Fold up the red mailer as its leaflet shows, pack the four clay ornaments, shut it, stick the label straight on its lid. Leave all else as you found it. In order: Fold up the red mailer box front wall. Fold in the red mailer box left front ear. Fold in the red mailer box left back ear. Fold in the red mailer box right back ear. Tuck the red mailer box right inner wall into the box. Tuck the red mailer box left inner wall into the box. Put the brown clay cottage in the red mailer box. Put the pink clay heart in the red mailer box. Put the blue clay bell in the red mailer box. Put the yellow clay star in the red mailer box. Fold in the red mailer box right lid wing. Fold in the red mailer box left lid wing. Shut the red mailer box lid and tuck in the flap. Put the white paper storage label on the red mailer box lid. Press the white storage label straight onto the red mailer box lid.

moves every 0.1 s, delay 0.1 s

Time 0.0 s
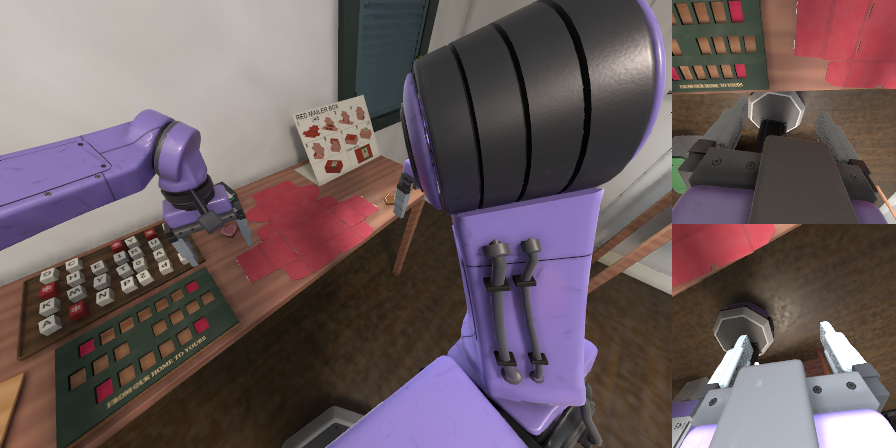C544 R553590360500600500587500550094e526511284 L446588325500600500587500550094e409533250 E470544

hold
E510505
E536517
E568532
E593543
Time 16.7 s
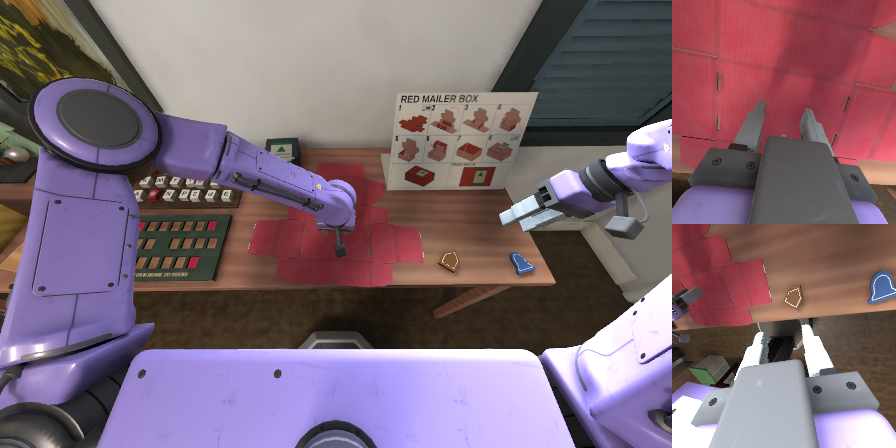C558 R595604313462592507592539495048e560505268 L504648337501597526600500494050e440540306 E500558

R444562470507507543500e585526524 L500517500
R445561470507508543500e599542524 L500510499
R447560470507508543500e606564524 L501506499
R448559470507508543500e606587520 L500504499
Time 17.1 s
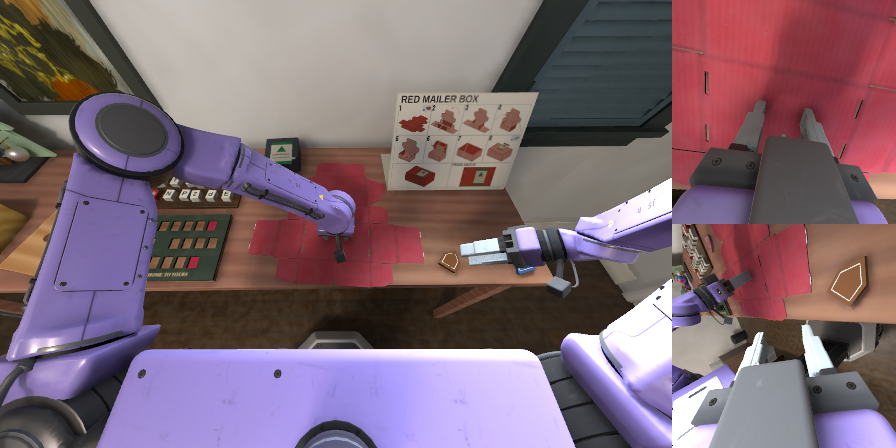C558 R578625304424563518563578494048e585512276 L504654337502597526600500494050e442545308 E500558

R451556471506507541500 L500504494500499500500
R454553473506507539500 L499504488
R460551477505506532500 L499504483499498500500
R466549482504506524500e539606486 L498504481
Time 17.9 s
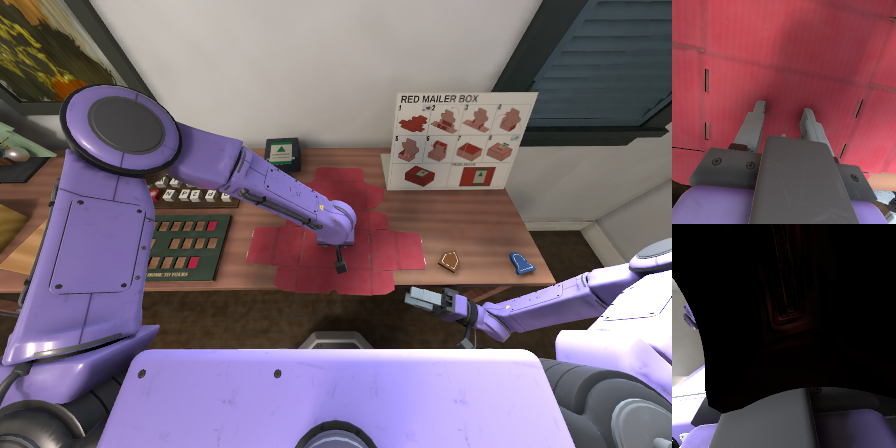C558 R552656291405500532500600500048e627574277 L503654329501596527600500496050e444542306 E500558

R498503499 L498504476499497500500
L498504481
hold
L499504494
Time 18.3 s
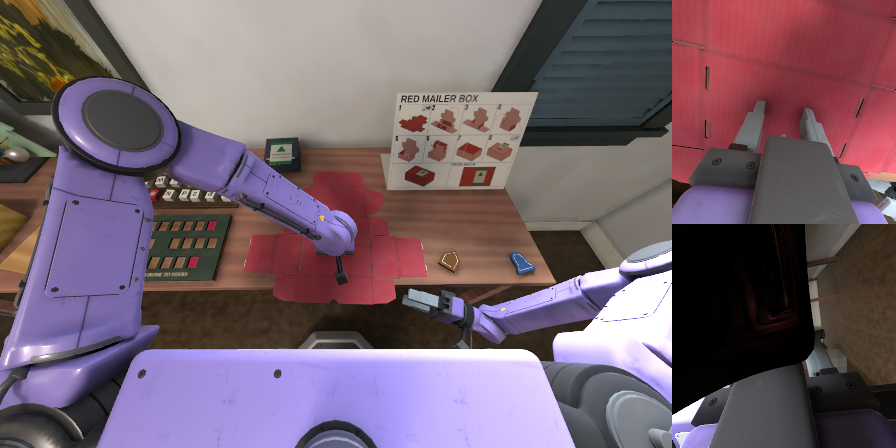C558 R551658291405500532500600500048e626577277 L503654323501596527600500499050e445539305 E500558

L499504496
hold
hold
hold
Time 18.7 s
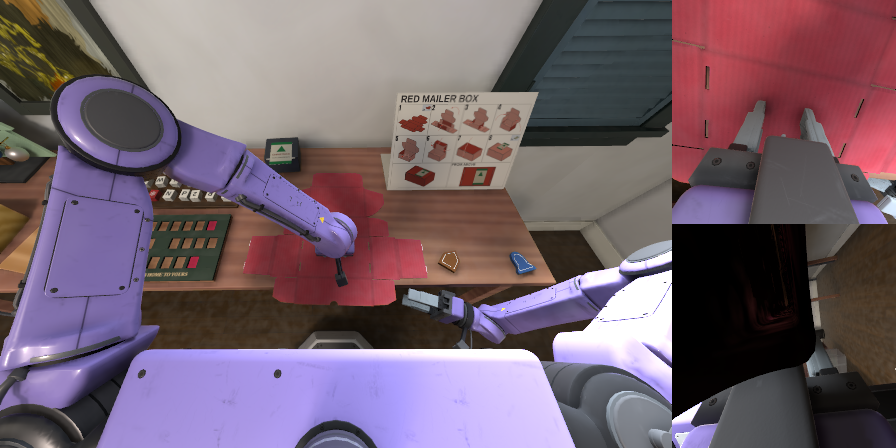C558 R551658291405500532500600500048e626577277 L503654322501596526600500499050e446539305 E500558

R498513499500501500500
R496525497500502500500
R490531496
R484528496499502500500
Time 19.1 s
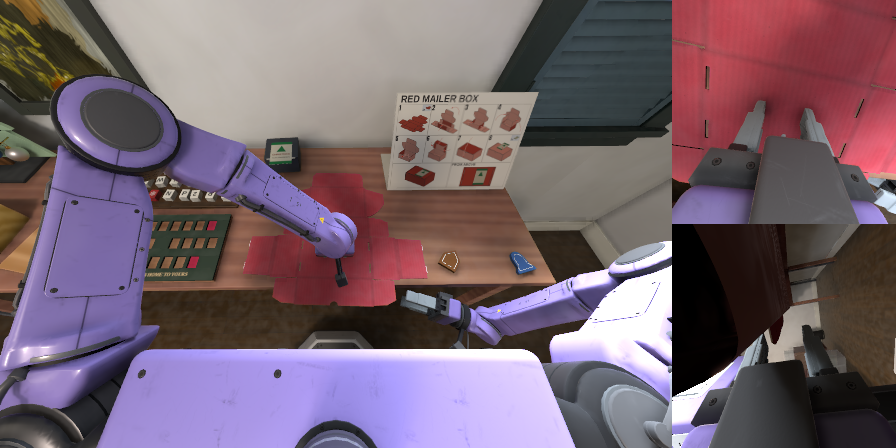C558 R551662290406500533500600500048e626580277 L503654322501596526600500499050e446539305 E500558

R474518498
R468506499e487513513
R473489500
R483474500500500499500
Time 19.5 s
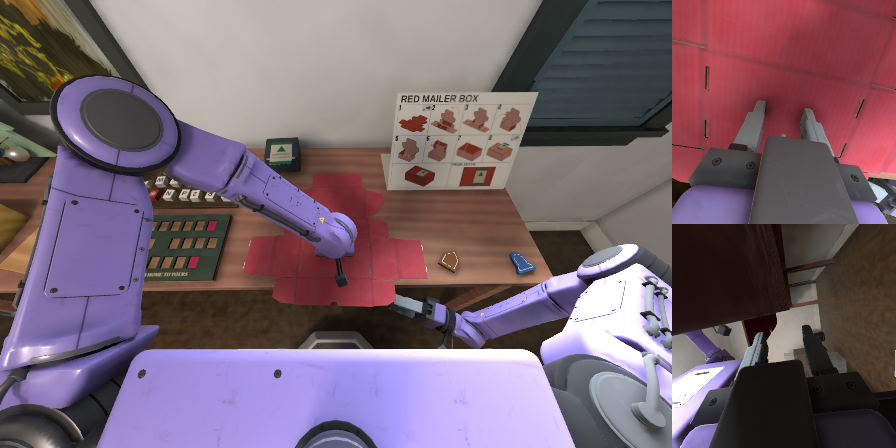C558 R543668290406499534499600500048e622589280 L503654322501597526600500499050e446539305 E500558

R488465501
R486463501
R477467501
R468473501e497488507
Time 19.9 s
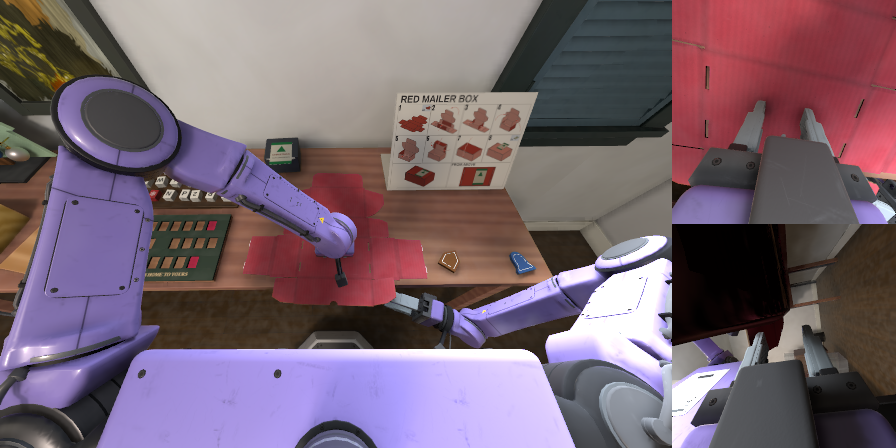C558 R538657290406500534500600500048e623582281 L503654322500596526600500499050e446539305 E500558

R461485501500500502500e489506513
R460496501500500504500e484518517
R467505501500500505500
R476508501500500505500
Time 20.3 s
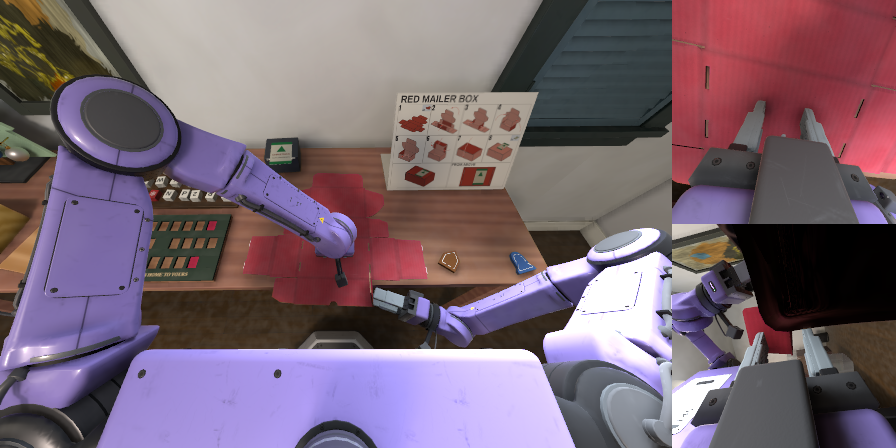C558 R526653290406498534498600500048e621582283 L503654322501597526600500499050e446539305 E500558

R485507501
R492504500500500502460
R496502500500500501460
R498501500500500500463
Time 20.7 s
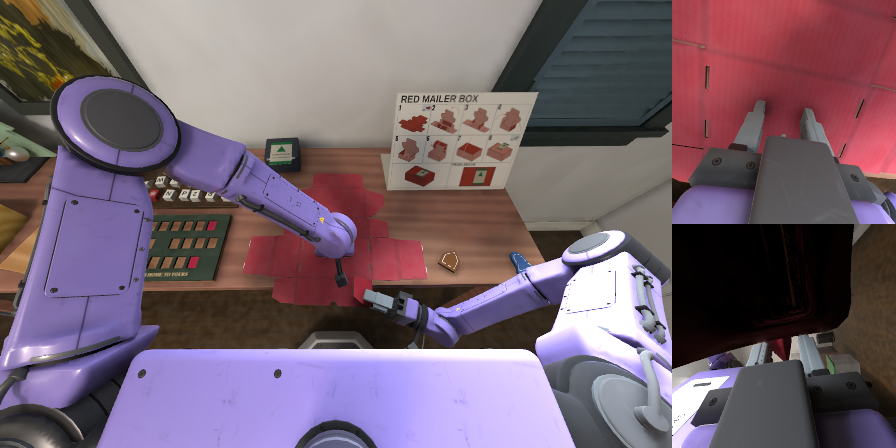C558 R521655290406494534494600500021e618588286 L503654322501597526600500499050e446539305 E500558

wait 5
R500501501 L500503500
L500499500
R500500501498500499500 L500491500
R500496501489500500500 L499468500e488481490
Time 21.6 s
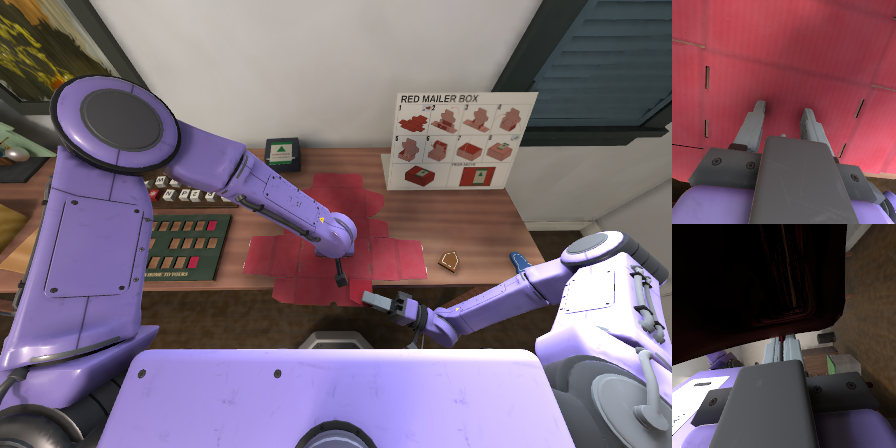C558 R521654290406494534493600500007e617588286 L503654322500597526600500499050e446539305 E500558

R500492502478500500500 L497445500499500500500e474470483
R500488503469500500500 L487437499497500500500e460470480
R500487506466500500500 L473444498493500500460e447478480
R500486510464500500500 L452462497487500500460e433492482
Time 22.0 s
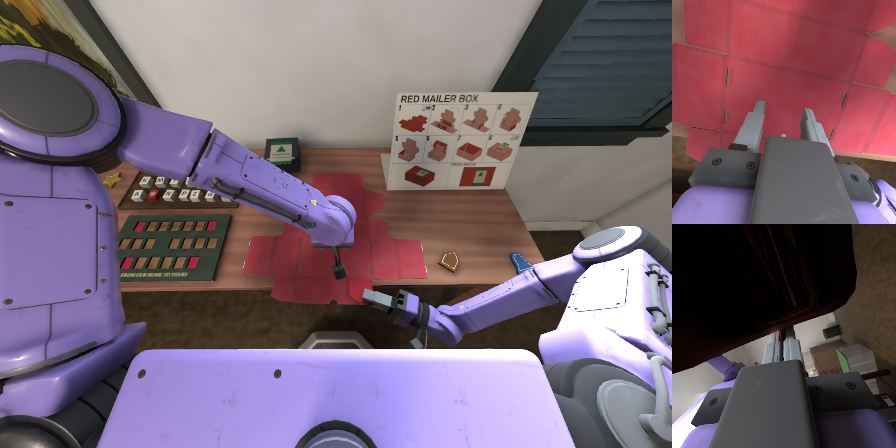C558 R521652291406501534493597478007e619584286 L501638322501597525600500499050e439532301 E500558

R500487513463500500500 L435479496482500500460e423506482
R501488516463500500500 L423491495479500500484e419517480
R501489518463500500500 L418496493478501500500e423522475
R501490519463500499500 L424499485479501501500e434522472
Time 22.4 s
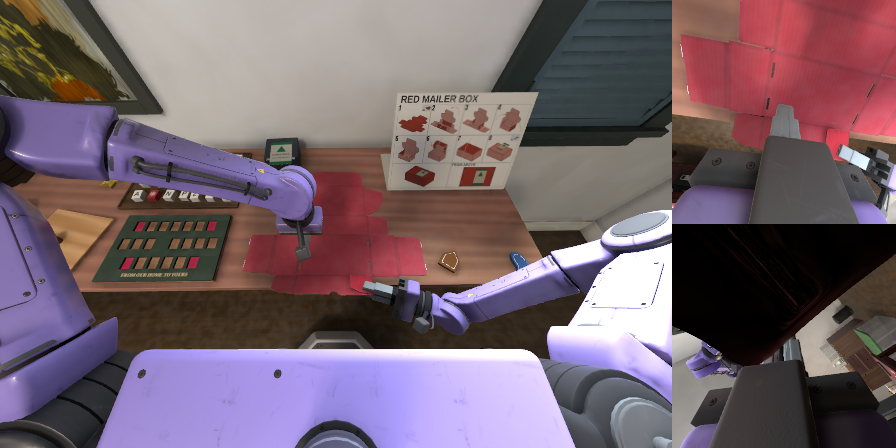C558 R521648295406512531492581442007e620573286 L481631321501600507600500499000e416531295 E500558

R501491520463500499500 L434501474481501501500
R501492521463500499500 L454503455486500501500
R501493523463500499500 L473504442e468504471
R501494523463500499500 L488503450
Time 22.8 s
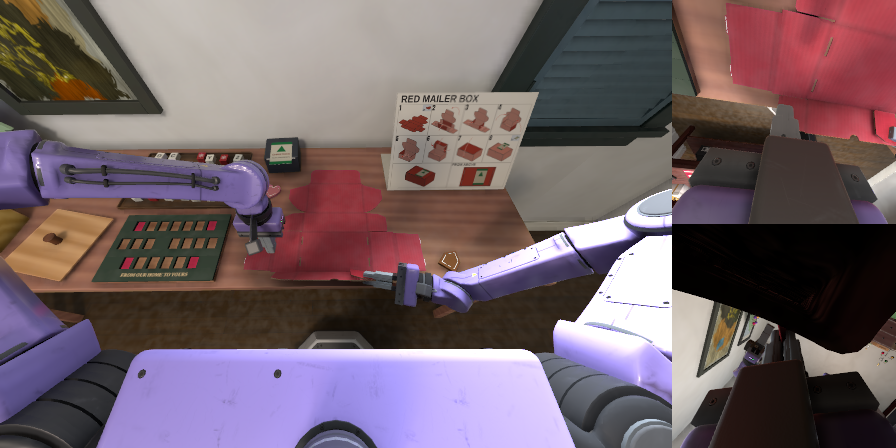C558 R522644301405522523492552415007e618561287 L461631312500599488600499499000e397537285 E500558

R501496524463500499500e474470515
R501498524463500499500e471475516
R501499524465500499500e471480516
R500500517474500499500 L500501499
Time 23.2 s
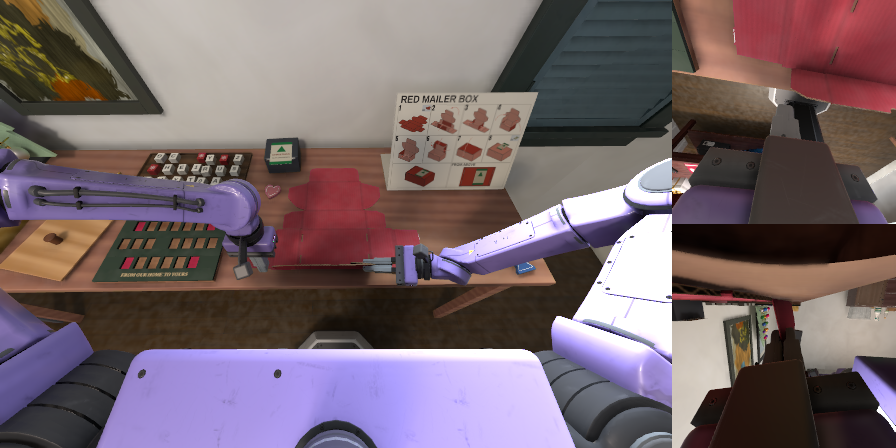C558 R522643309405529511493515401007e610552292 L459631302500599487600500499000e391537280 E500558

R500499510
R500500503
hold
hold
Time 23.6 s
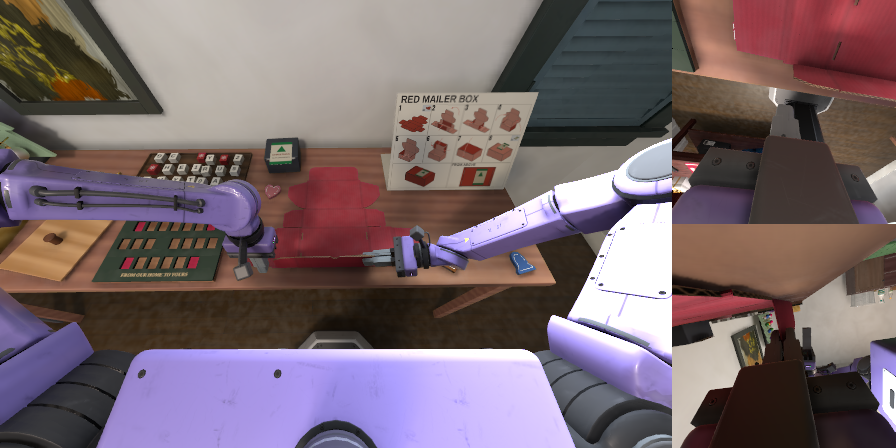C558 R522643312405531506493498400007e605549295 L459631302500599486600500499000e392537281 E500558

hold
L507514502500499500500
L513528504500498500500
L516537510
L515536518e522516532
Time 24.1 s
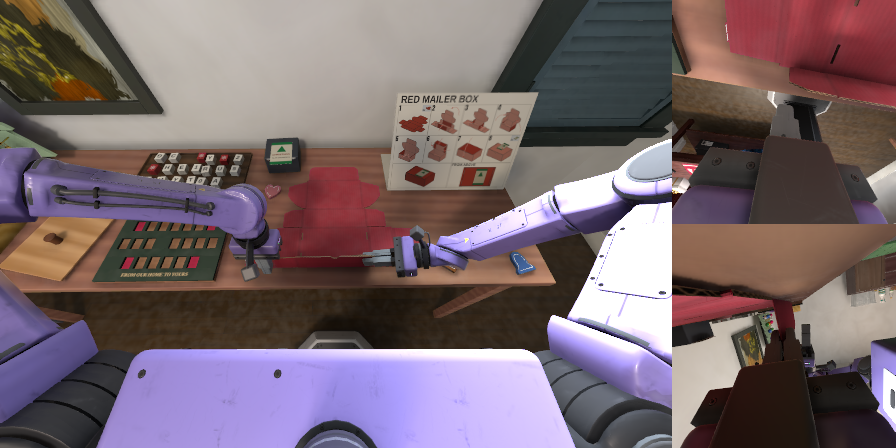C558 R522643312405531506493498400007e605549295 L462636303500599486600500500000e394538284 E500558

L514527529e518516527
L514517537e519516524
L519508540
L527504537
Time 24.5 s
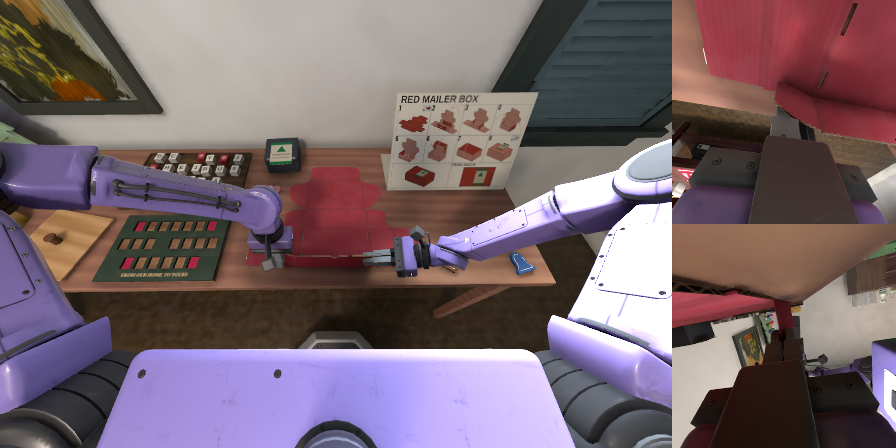C558 R522643312405531507492497400007e605549295 L466644312500599486600500501000e401542293 E500558

L535503530
L542503521
L545503508e537504520
L544502496500499499500
